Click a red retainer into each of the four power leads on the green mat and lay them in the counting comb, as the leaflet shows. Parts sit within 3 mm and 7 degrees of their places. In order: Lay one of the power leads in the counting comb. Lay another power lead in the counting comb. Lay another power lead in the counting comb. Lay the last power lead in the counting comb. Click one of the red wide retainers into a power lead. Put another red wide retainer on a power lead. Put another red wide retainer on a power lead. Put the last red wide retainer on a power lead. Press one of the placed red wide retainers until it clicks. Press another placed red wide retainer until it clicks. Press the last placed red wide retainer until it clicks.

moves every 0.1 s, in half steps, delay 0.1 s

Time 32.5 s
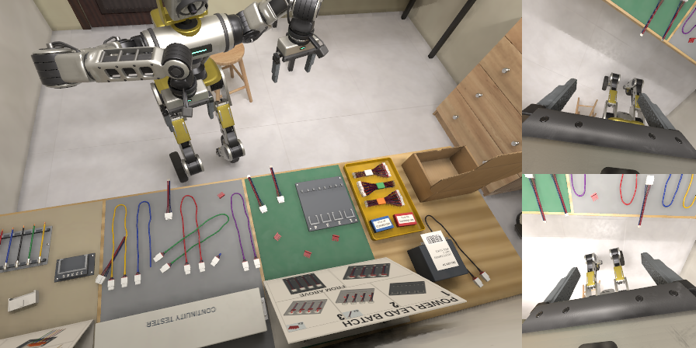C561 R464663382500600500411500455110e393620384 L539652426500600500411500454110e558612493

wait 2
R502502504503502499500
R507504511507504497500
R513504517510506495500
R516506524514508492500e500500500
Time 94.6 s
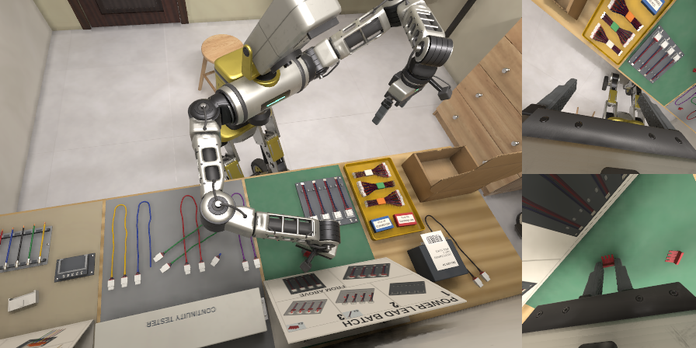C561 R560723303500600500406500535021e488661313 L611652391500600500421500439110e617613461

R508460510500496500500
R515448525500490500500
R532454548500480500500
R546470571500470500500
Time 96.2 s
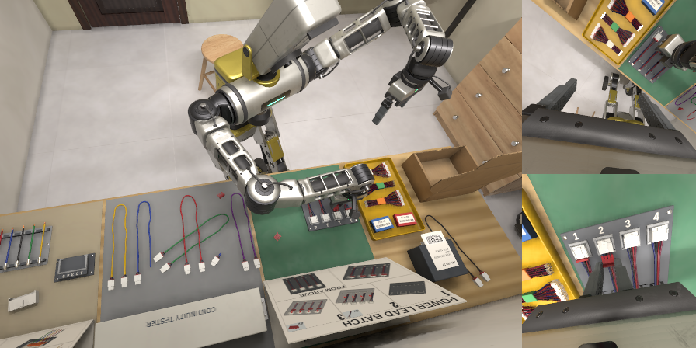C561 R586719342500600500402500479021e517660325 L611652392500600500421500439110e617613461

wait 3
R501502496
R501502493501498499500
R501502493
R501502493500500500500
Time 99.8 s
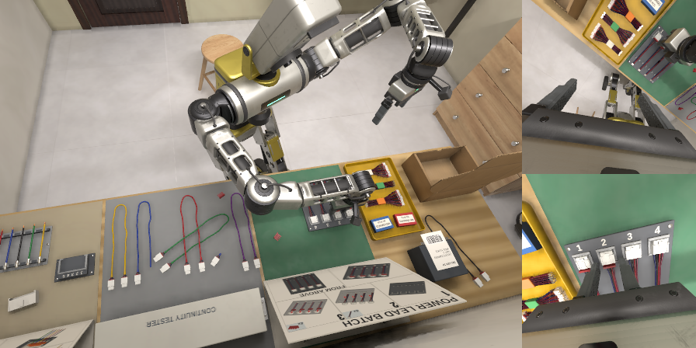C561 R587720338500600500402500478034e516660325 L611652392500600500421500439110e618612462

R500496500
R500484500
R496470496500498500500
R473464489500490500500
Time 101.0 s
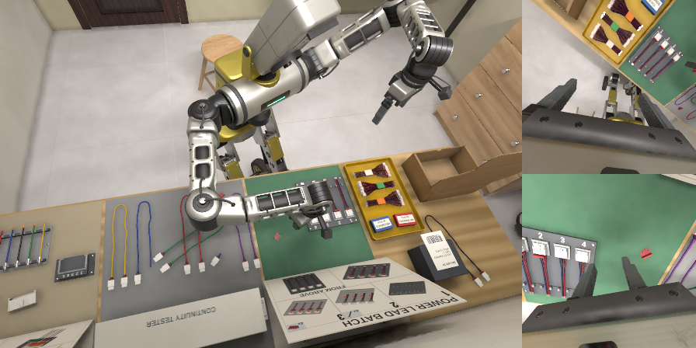C561 R550711323501600500422501437046e481657312 L611652392500600500421500439110e617613461

R413520464500470500500e412504504
R438534476501478501500
R464542486500486503500
R485536492
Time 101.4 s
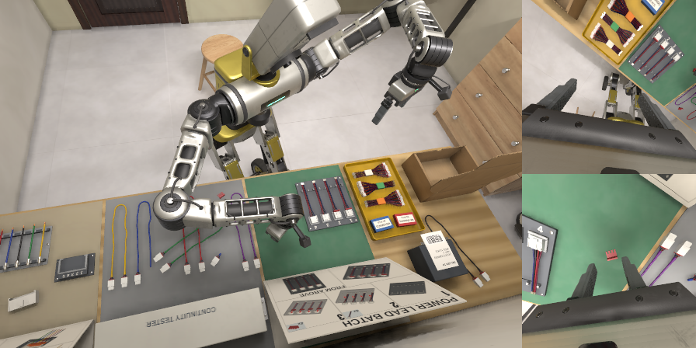C561 R534717316500600500437501423046e463659312 L611652392500600500421500439110e617613461

R496524499
R500510500
hold
hold
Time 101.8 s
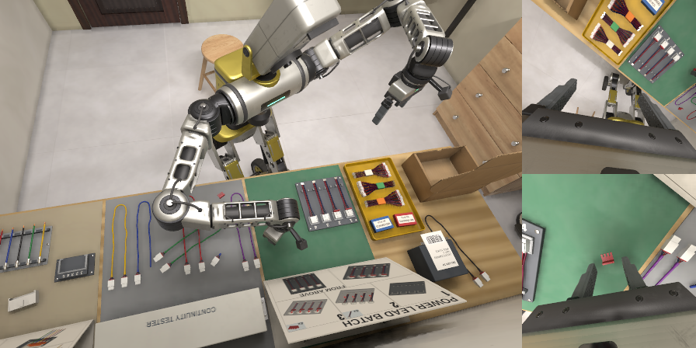C561 R533721316500600500438500422046e461661312 L611652392500600500421500439110e617613461

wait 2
R500506500501498499488
R503512500
R503512500500498500500
R501508501
hold
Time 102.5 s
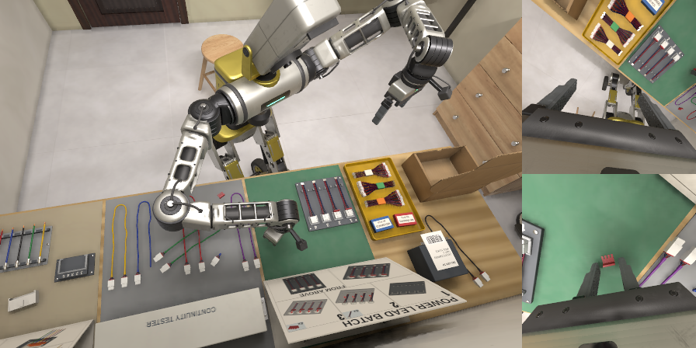C561 R533723316500600501439501421034e461662312 L611652391500600500421500439110e617613461

hold
R499500499500500500466
hold
R500500500
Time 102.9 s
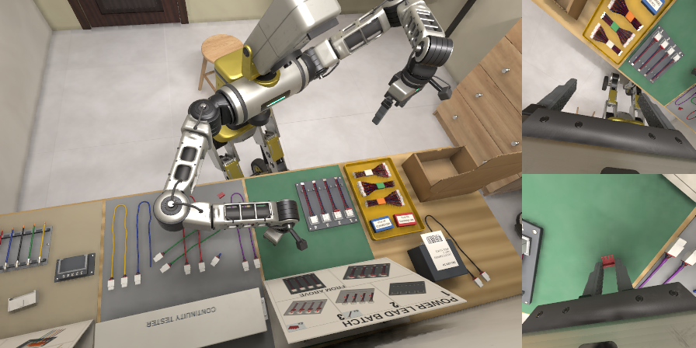C561 R533723316500600500439500421021e461662312 L611652392500600500421500439110e617613461

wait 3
R500490500
R501476501
R512458505500506500500
R526448516500514500500
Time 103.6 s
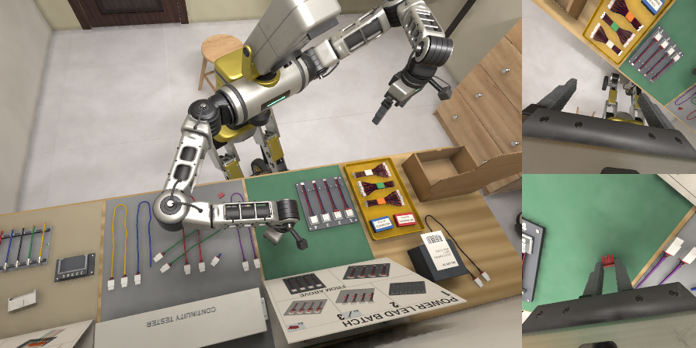C561 R533721316500600500439500421021e461661312 L611652391500600500421500439110e617613461

R552456531500524500500
R577470543500536500500
R587486550500542500500e596482501
R590496552500542500500
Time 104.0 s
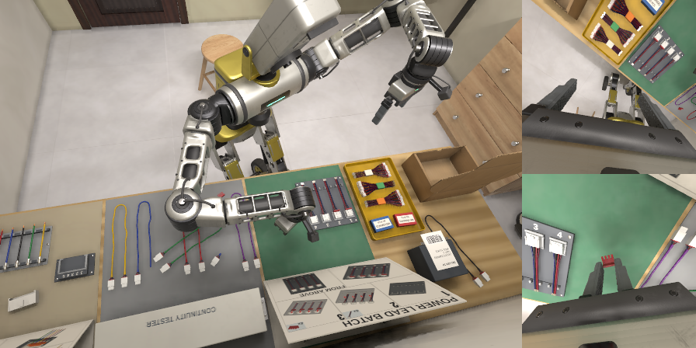C561 R544712322500600500426500433021e472658312 L611652392500600500421500439110e617613461

R589500551500542500500
R589504551500542500500
R583506548500540497500
R573512542500536497500
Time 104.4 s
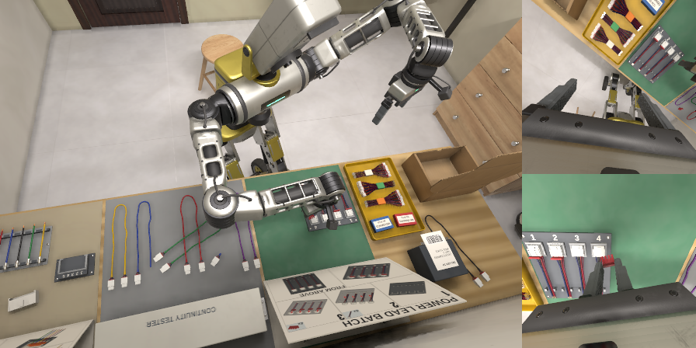C561 R563712333499600500409499459021e494656314 L611652391500600500421500439110e617613461

R552524529499526499500
R531534517500514500500
R515530508501506499500
R504520501
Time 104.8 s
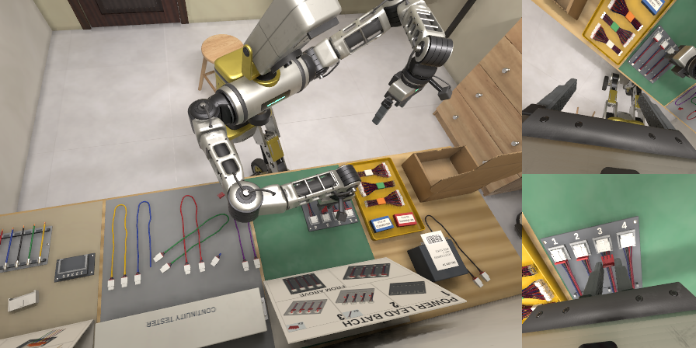C561 R575716340499600500402500478021e506659319 L611652392500600500421500439110e617613461

R500510500
hold
R500500500
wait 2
R500500497
R501502493
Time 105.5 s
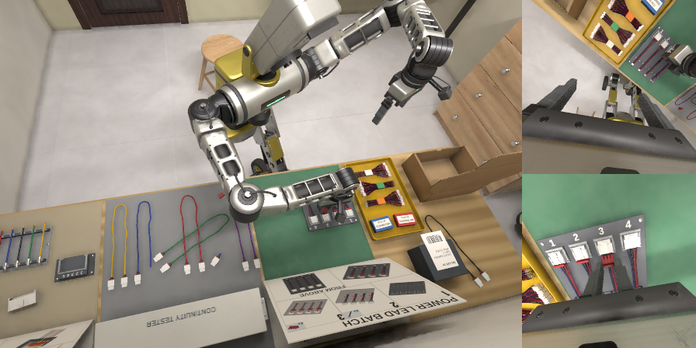C561 R576719340500600501402500479021e506661319 L611652392500600500421500439110e617613461

R501502493
R501502496
R501502496e500494500
R501502496
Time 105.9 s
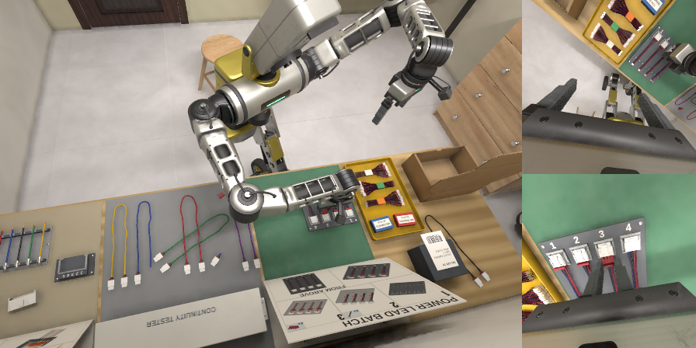C561 R576719338500600501402500479021e506660319 L611652392500600500421500439110e618612462

R501500493
R501502493
R501500493
hold
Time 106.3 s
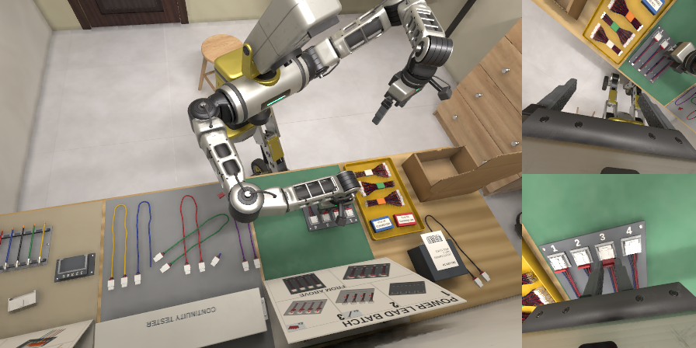C561 R576720337500600501402500479021e506660319 L611652392500600500421500439110e618612462

hold
hold
R501500496
R501500490
R504500484497500500500
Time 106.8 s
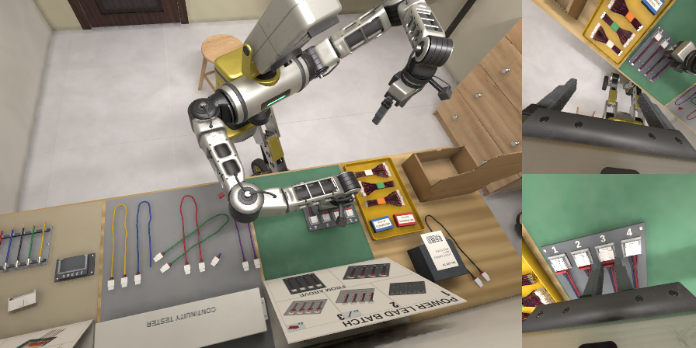C561 R576720337500600500402500479021e506660319 L611652392500600500421500439110e618612462

R505502483
R505502480
R506502476494502497500
hold
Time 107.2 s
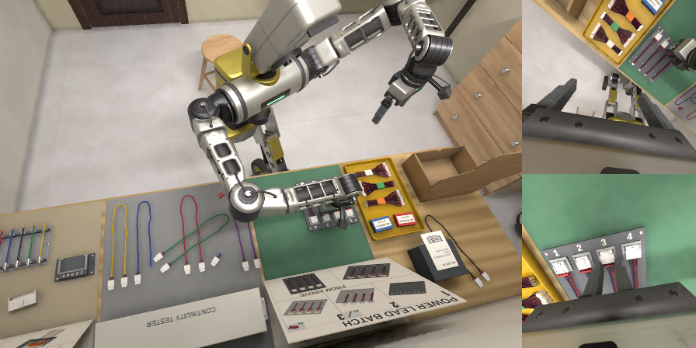C561 R576719335499600501402500478021e506660319 L611652392500600500421500439110e618612462

hold
R502506491497502500500
R499504501500502500500
R497504506
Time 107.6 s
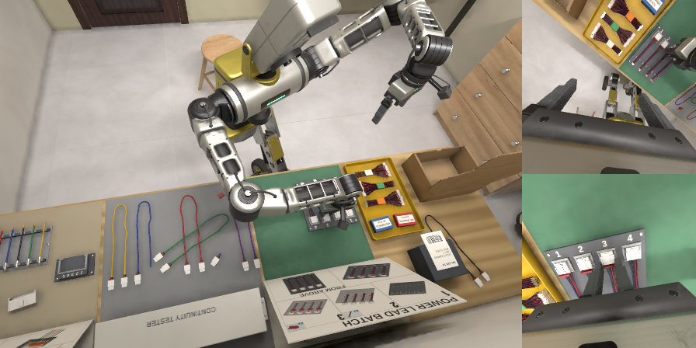C561 R577719335500600500402500478021e507660319 L611652392500600500421500439110e618612462

R498504509
R498504509
hold
hold
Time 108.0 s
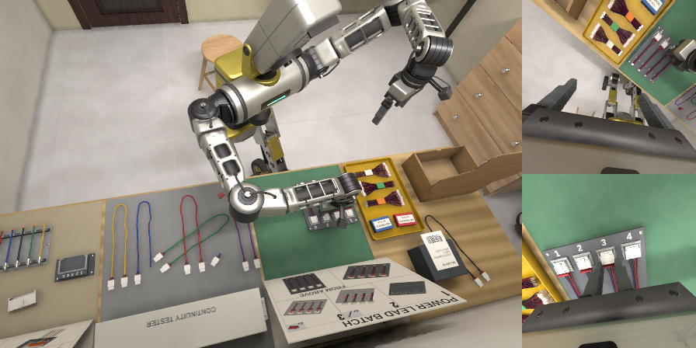C561 R576719335500600499402500479021e506660319 L611652391500600500421500439110e618612461

hold
R500502503
R500502500501498501513
hold
hold
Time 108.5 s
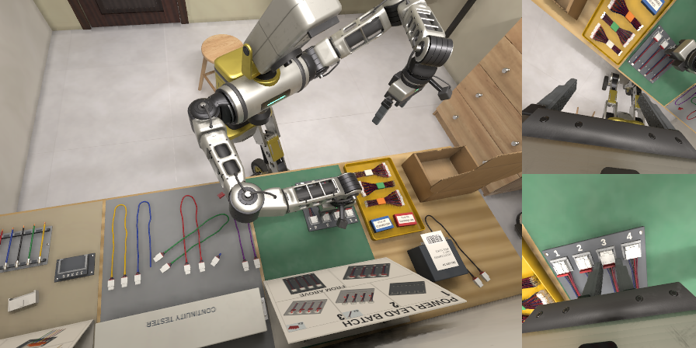C561 R576719335500600500402500479034e506660319 L611652392500600500421500439110e618612462

hold
R500498500
R500486500
R500468500
R499444507
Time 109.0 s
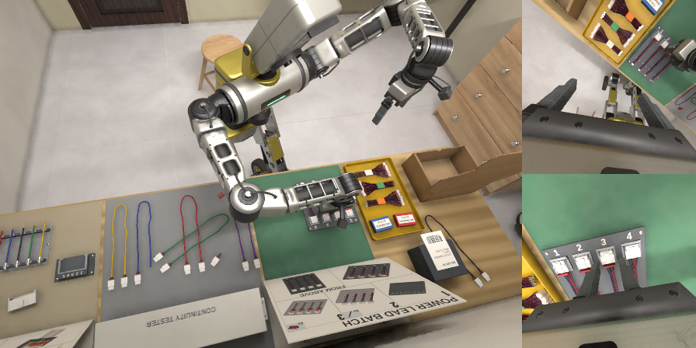C561 R576718335500600500402500478034e506659319 L611652391500600500421500439110e618612462

R496426516e497458503
R494426527
R493436534500500500500
R493454531
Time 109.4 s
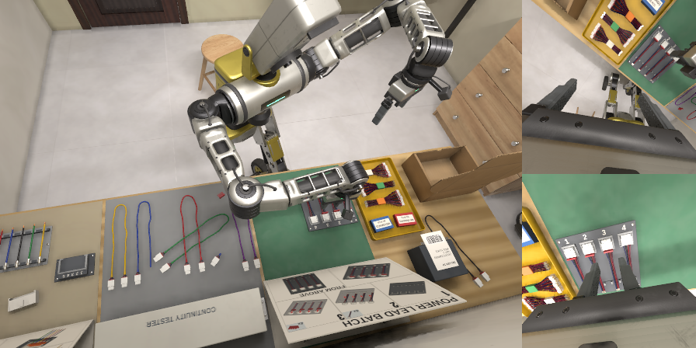C561 R575703340500600500402500478034e506651320 L611652392500600500421500439110e617613461

R494470524
R496486513
R499496504
hold
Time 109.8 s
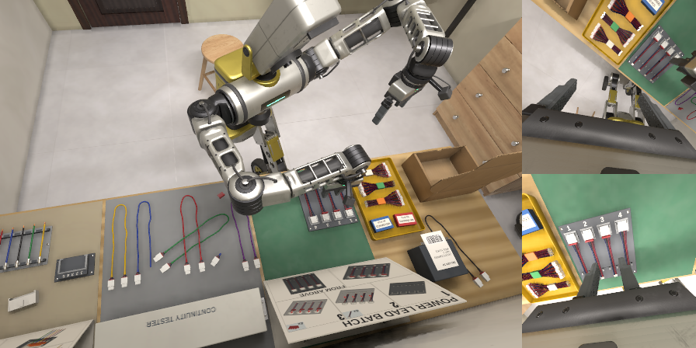C561 R575697344500600500402500479034e507649320 L611652392500600500421500439110e617613461

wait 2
B498500495
B491500481
R499500499 B481501463
L496498499 B474501449
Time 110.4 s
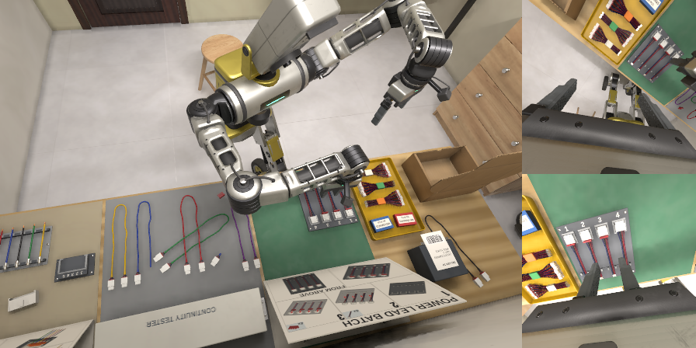C561 R572698343500600500402500481034e503649321 L610652390500600500419500441110e617613460

B472501444
R498500499 B475501448
B482501462
R502500501 B491500481
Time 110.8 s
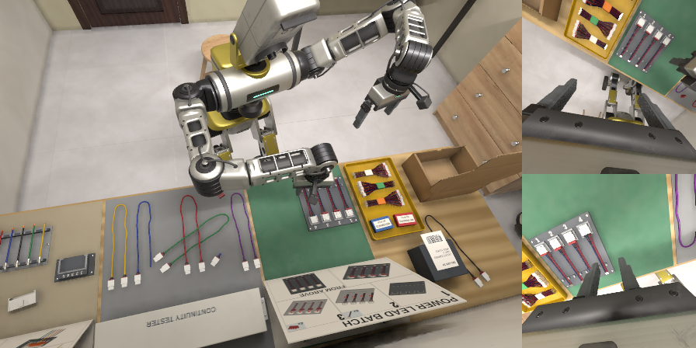C561 R551698344500600500400500496034e480649333 L595652385500600500411500454110e614613452

L504502500
R504502500
hold
R500500500
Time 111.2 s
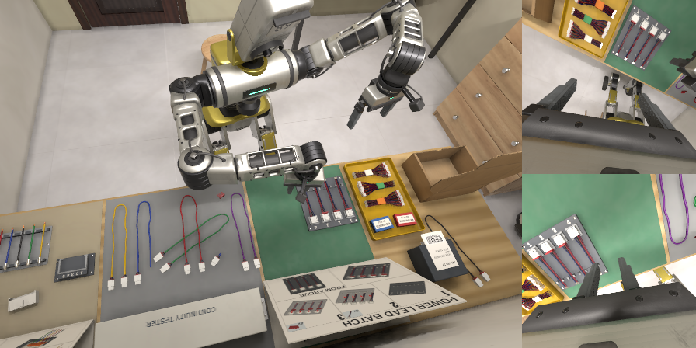C561 R547698345500600500400500500034e476649336 L593652384500600500410500457110e614613451

hold
hold
hold
R495502501500490500500
R487502502500478500500
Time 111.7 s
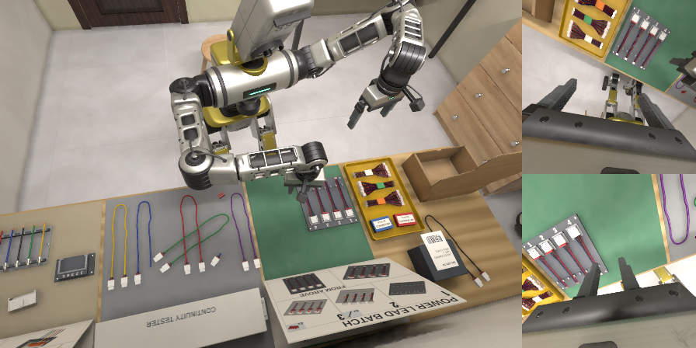C561 R547698345500600500400500499034e476649336 L593652384500600500410500457110e614613451

R478504501500462500500
R469506501500446500512
R460510502500430500500
R454512503500420500500
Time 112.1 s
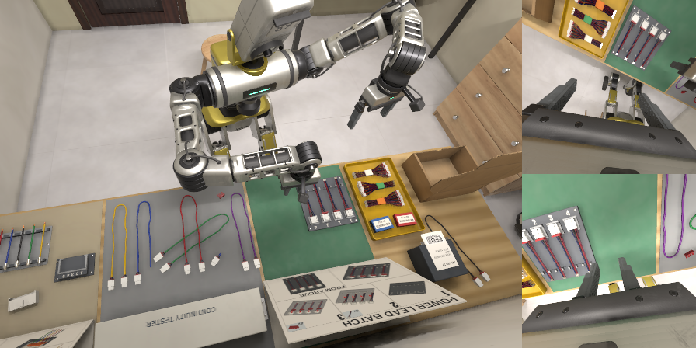C561 R543698345500600500404500473045e472651335 L593652384500600500410500457110e614613451

R451512504500414500500e456512493
R451510504500414500500e456506495
R451510504502414501500
R451510504501414503500
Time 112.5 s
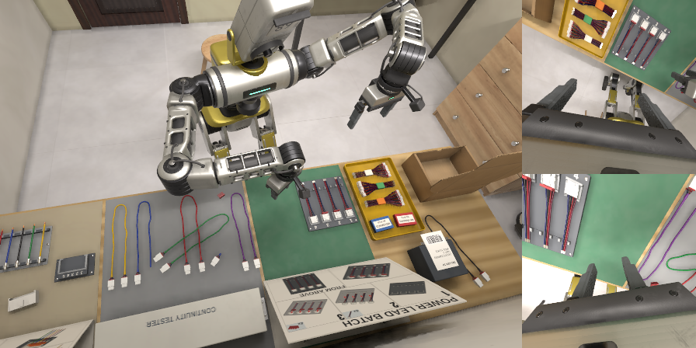C561 R533701346501600500437500422046e462653333 L593652384500600500410500457110e614613451

R452510502499414502500
R454512503500414500500
R451512504500414500500
R451510504500414500500e449506505
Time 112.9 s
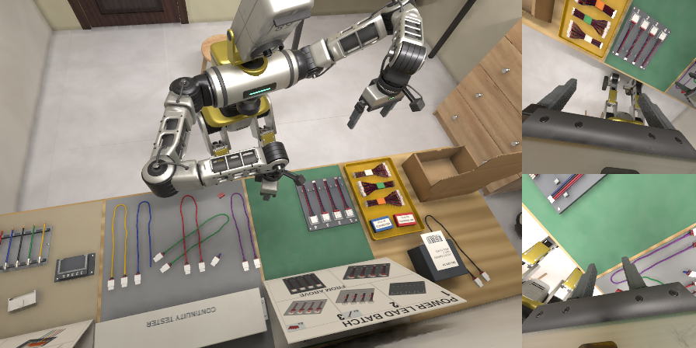C561 R521704347500600500504500400046e449657333 L593652384500600500410500457110e614613451

R451510504500414500500
R452510502500414500500
R452510502499414502500
R453510505501414503500
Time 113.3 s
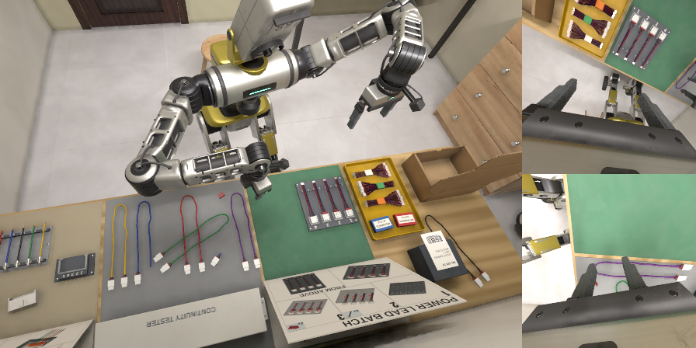C561 R512705348501600500556499417046e441659334 L593652384500600500410500457110e614612451

R453512505502414501500
R452512502500414500500
R452510502500414500500
R451510504499414502500e451502520
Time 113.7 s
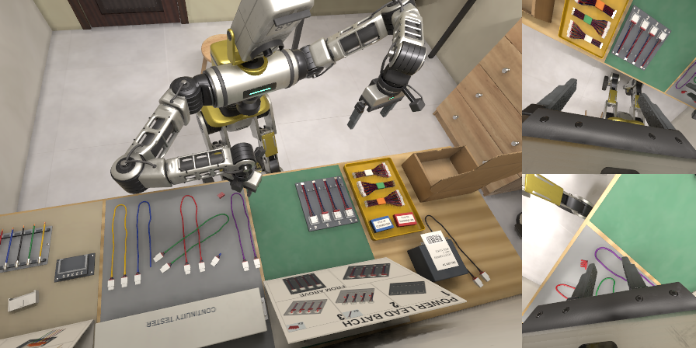C561 R502708348500600500595500467046e431662337 L593652384500600500410500457110e614612451

R451512504500414500500e448500525
R452514502500416500500
R457520503500422500500
R463528504500432500500
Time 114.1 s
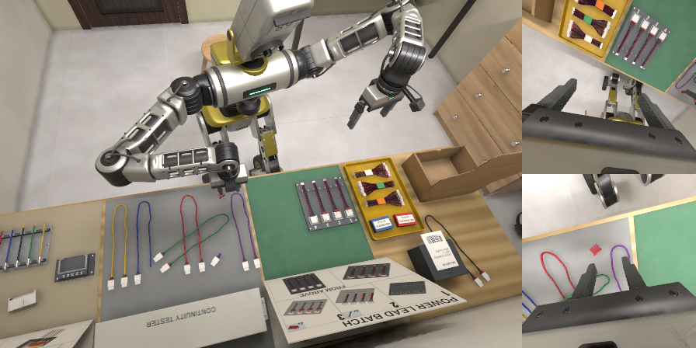C561 R491710349500600500596500529046e420662343 L593652384500600500410500457110e614613451

R473538503500452500500
R486544501500472500500
R494536499500488500500
R497522501
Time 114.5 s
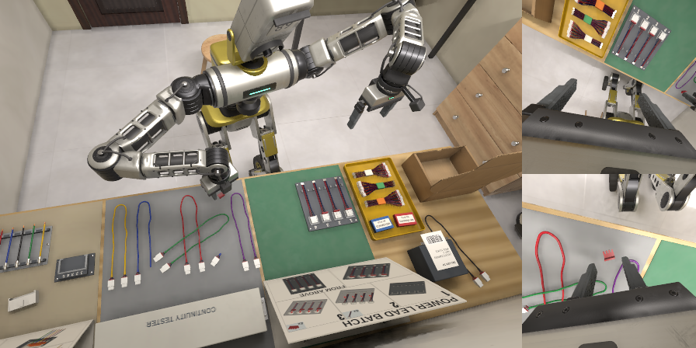C561 R485719350500600500577500563046e413666347 L593652384500600500410500457110e614613451

R500510500
hold
hold
hold
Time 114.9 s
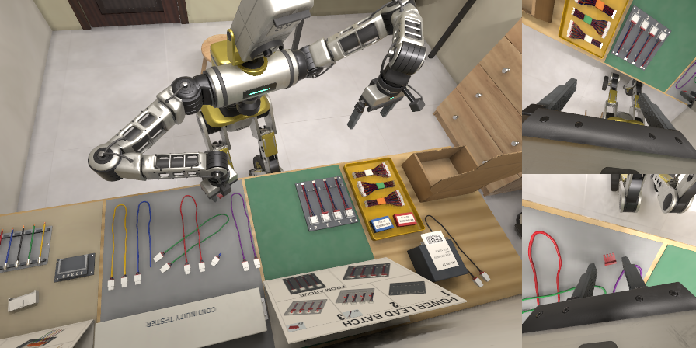C561 R485721350500600500577500563046e413667348 L593652384500600500410500457110e614613451

hold
R502500501
R504502500499498502488
R504506500
R502510501
R502510501
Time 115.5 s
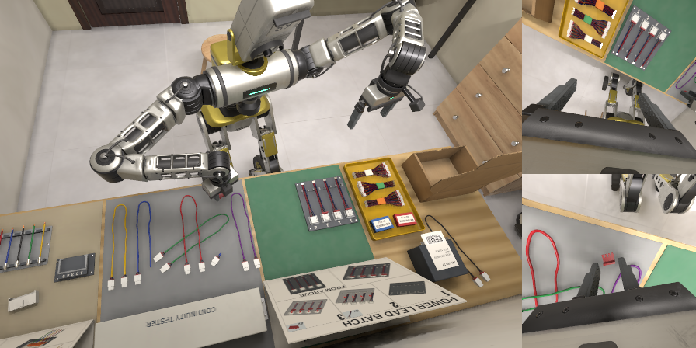C561 R486722350500600500577501564034e414667347 L593652384500600500410500457110e614613451

R502508501
hold
hold
R500500500500500500466
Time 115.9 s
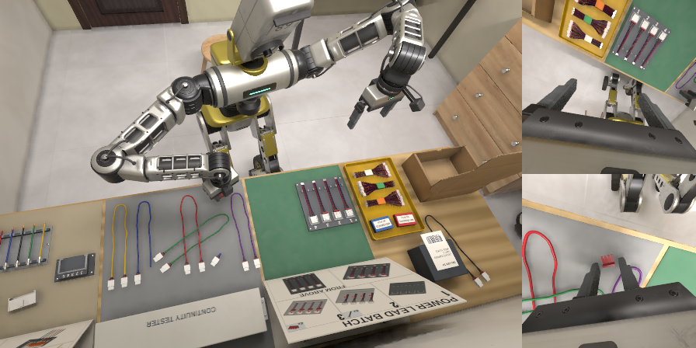C561 R486723350499600500577501564034e414668347 L593652384500600500410500457110e614613451

hold
hold
hold
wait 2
R500488500
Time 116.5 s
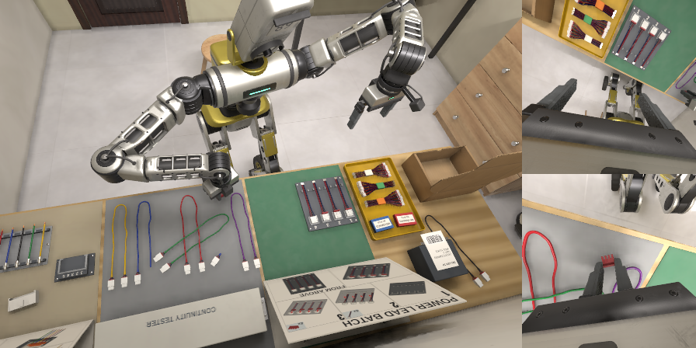C561 R486723350499600500577501564021e414668347 L593652384500600500410500457110e614613451

R501474498500502500500
R508456498500512500500
R520446498500526500500
R538456494500552500500e541478473
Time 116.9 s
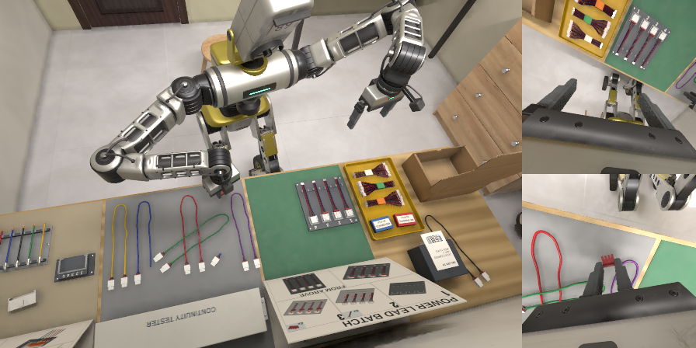C561 R488716350500600500581500559021e415666346 L593652384500600500410500457110e614613451

R556474491500572500500
R563490491500582500500
R563496491500584500500
R563498491501586498500
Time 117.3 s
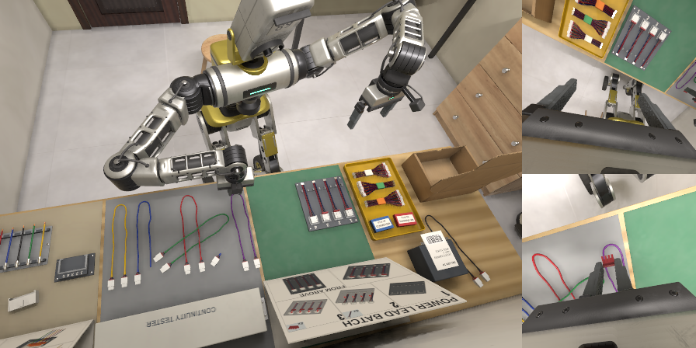C561 R499711348499600500599501510021e427663339 L593652384500600500410500457110e614612451

R564500489501586498500e563494479
R564502489500586500500
R563500491498586499500
R563500491498586499500
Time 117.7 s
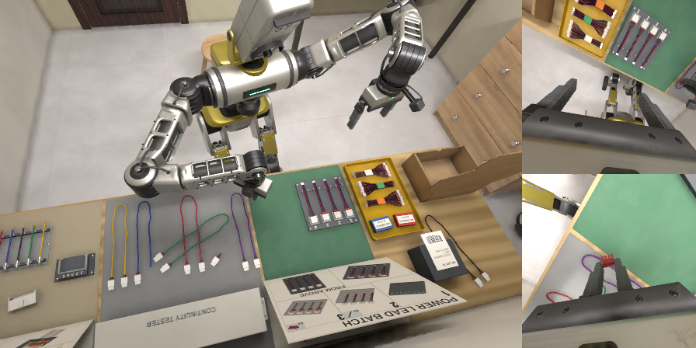C561 R513711346499600501586501449021e440663334 L593652384500600500410500457110e614613451

R563500491500584500500
R565500492500584500500
R565500492498586499500
R563500491498586499500e560494500
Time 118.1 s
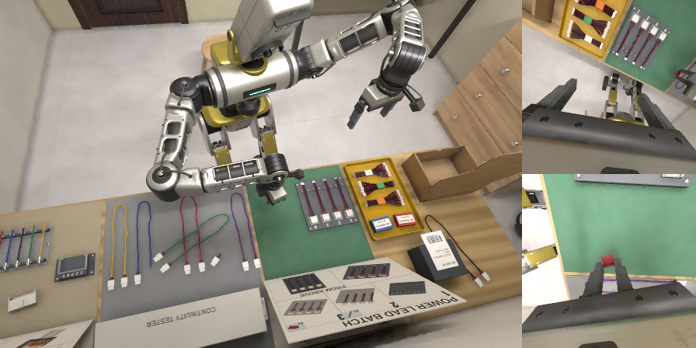C561 R528711343500600500532500405021e458663332 L593652384500600500410500457110e614613451

R564500489501586498500e559494502
R564500489501586498500e559494506
R563500491498584499500
R563498491498584499500
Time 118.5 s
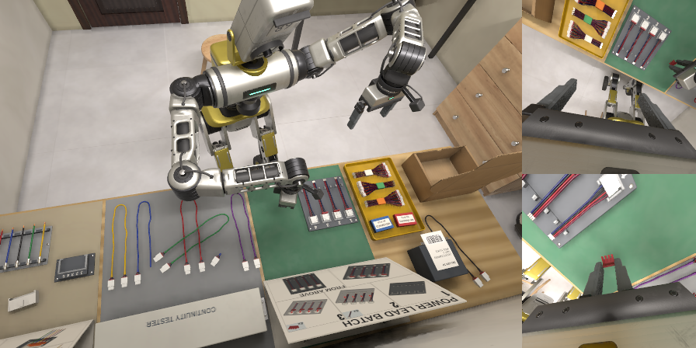C561 R540711341500600501477501403021e467662333 L593652384500600500410500457110e614613451

R563500491500586500500
R563502491500586500500
R563502491498584499500
R559506490498578499500e552498521
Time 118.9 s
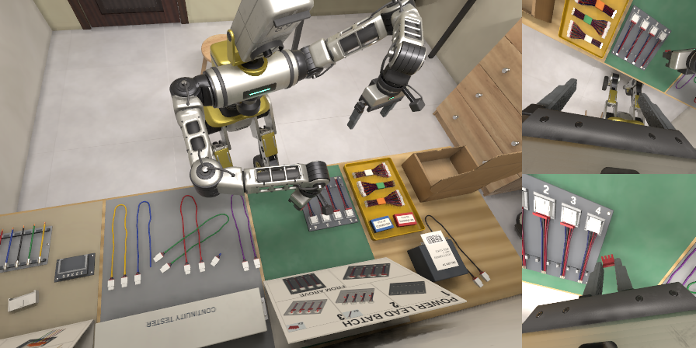C561 R554711339500600500424500435021e481662336 L593652384500600500410500457110e614613451

R551512492499568497500e546500520
R538524494499550497500e533504515
R524534495500532500500e525516512
R511530497500516500500
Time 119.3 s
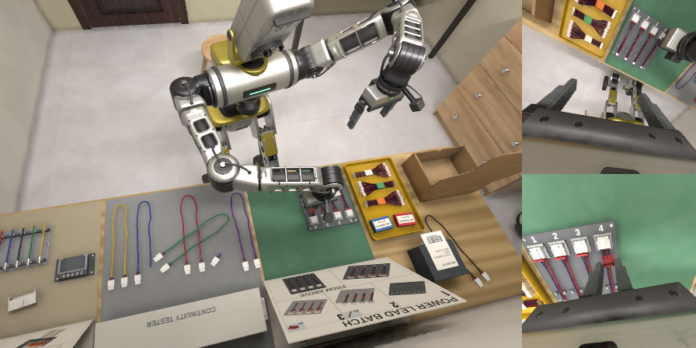C561 R564715338500600500403500474021e491662340 L593652384500600500410500457110e614613451

R504520500
R500512500
R500504500
hold
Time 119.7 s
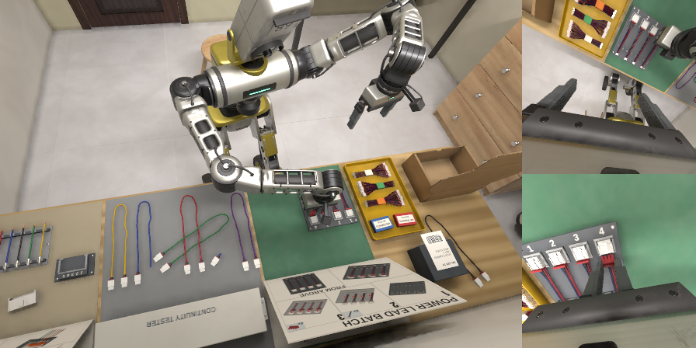C561 R565719337500600500402500479021e493665341 L593652384500600500410500457110e614613451

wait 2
R499500497
R500502496
R500502496
R500502496
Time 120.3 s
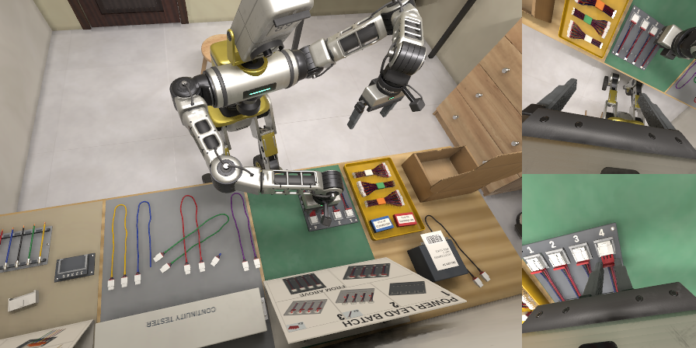C561 R565719337500600500402500479021e493665341 L593652384500600500410500457110e614613451

R500502496
R501502494
R502502492
R502500492
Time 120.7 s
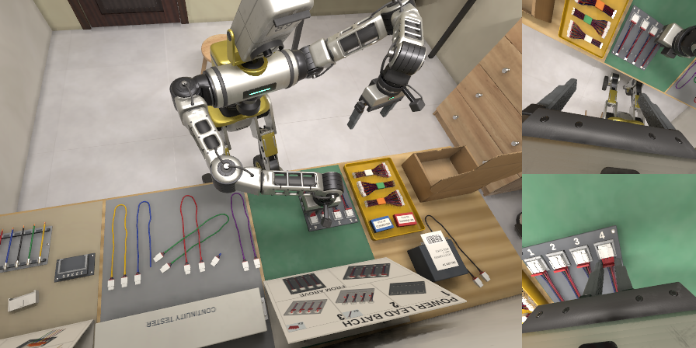C561 R565720336500600500402500478021e493665341 L593652384500600500410500457110e614613451

hold
hold
hold
R501500494
R502500489
